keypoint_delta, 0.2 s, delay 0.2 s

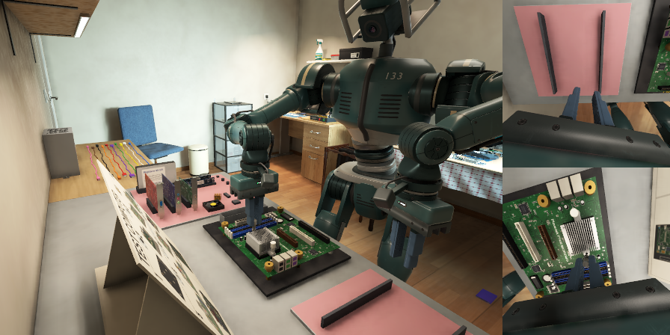R 10 346 651, 0 100 -1, -85 0 -52, 11. L 279 312 452, 1 100 0, -29 0 96, 24. Base. Camera 443, 0 31 95, 100 -1 0

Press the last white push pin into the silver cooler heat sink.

R498512502492500491511500502 L500500500
